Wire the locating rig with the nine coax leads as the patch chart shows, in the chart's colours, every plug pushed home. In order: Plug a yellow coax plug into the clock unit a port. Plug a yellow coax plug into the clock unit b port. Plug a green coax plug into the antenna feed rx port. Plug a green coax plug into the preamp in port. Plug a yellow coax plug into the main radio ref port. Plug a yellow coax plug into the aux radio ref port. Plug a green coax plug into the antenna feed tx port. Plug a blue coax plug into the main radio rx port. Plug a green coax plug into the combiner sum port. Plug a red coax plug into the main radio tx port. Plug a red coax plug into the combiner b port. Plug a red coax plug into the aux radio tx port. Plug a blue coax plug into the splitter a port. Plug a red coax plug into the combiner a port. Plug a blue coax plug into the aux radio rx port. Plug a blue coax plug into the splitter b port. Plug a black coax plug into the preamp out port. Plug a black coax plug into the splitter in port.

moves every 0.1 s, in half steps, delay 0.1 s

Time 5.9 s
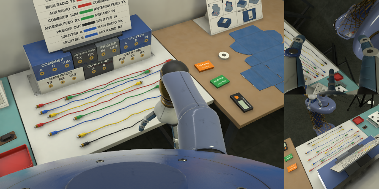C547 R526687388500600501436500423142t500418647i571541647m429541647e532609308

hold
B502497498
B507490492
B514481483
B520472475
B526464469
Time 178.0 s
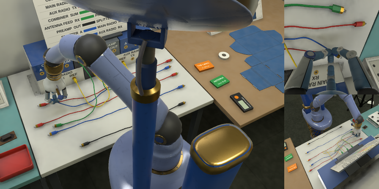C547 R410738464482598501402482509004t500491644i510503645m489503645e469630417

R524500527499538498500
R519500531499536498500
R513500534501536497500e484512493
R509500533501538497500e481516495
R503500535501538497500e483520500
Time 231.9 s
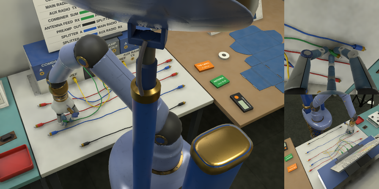C547 R424749444497600499403497475016t500482647i513507647m487507647e470628412

hold
hold
hold
Rt500507498
hold
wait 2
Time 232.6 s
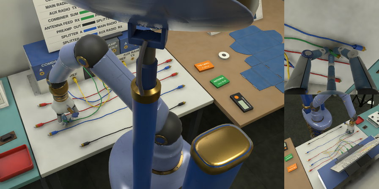C547 R424749444497600499403497475012t500483647i512505645m489505646e470628412

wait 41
R497506499499500503500
R498504501500500504500
R498504501499500509500
R498504501498500511500
R498502501496500512500
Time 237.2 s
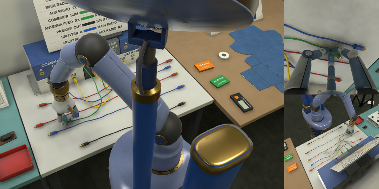C547 R424749444494600499403494475012t500484647i511505645m489505645e471627413

R497502499496500512500
R497502499498500511500t500506497
R497502499498500511500t500507497i493497497m507498497
R500502500497500510500t500507497i492497496m508497496
R503498501497500510500t500505498i491496496m509497496
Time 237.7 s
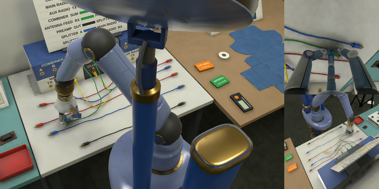C547 R423749444485599497404484475008t500488645i511505645m489505645e475625417

R502498499497500508500t500504498i489496495m510496495
Rt500503498i488495494m511496494
R501498502t500504498i487495493m512495493
R500496500t500505497i486495492m513495492
R500492500t500506497i486494492m514494492
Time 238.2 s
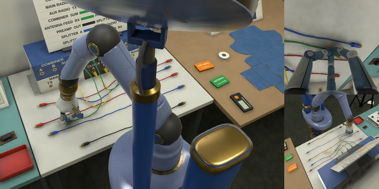C547 R424749444480598495405479476005t500491643i510504645m489504645e478624419

R500488500
R500488500
hold
hold
hold
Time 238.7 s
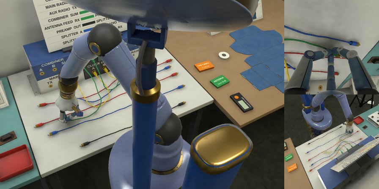C547 R424746444480598495405479476004t500491644i510503645m490503645e479623419

R501486502500502500500
R501470504500506500500
R505460513500518500500
R507458523501530497500
R509462533500536496500
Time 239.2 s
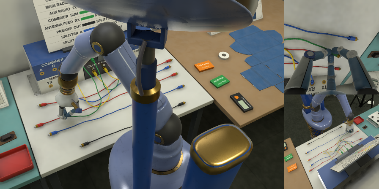C547 R424740446480598497403479485004t500491644i510503645m490503645e481620416

R511470539500536496500
R510474543500536496500i485495492
R508474544500536496500e493500488
R507474545500536496500e489502489
R504472543499536496500
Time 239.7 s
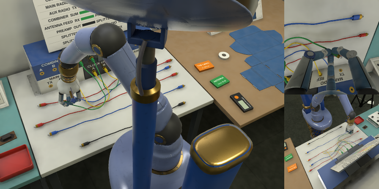C547 R427731459484599503404483521004t500491644i510503645m490503645e482619412

R503474546499536498500
R501474547501536497500
R498476546500536496500
R497478546499536496500
R494480550499536498500
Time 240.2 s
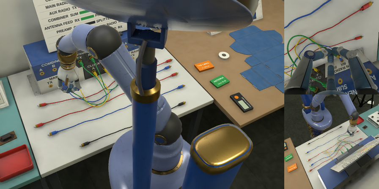C547 R427724471489599507416487553004t500491644i510503645m490503645e478621413

R492484550499536498500
R489488549499536496500
R487492548499536496500
R484494547499534498500
R483498545500532500500
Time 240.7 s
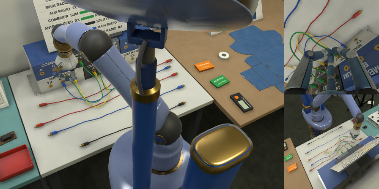C547 R424721485494600508438490578004t500491644i510503645m489503645e471629418

R484500536498526501500
R488502524498518501500
R494502511500510500500
hold
R500498500
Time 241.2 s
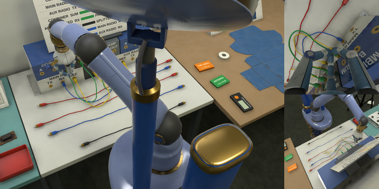C547 R421722490496600507451492587004t500491644i510503645m490503645e468634422

hold
hold
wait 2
R506500515499498498500
R510500526497498497500
R508500525
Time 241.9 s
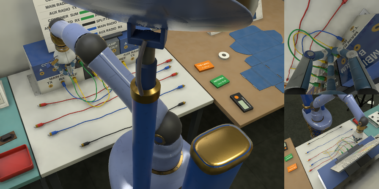C547 R422722492496600507450492586004t500491644i510503645m489503645e468635423

R501500514
R497500508
R497500508
R497498508
R498494505503500501500
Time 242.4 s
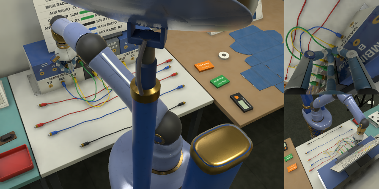C547 R422722496497600506450493586004t500491644i510503645m489503645e467637427

R497492503505500502500
R499492503
R500494504503500503500
Rt500508496i485495491m516495491
hold
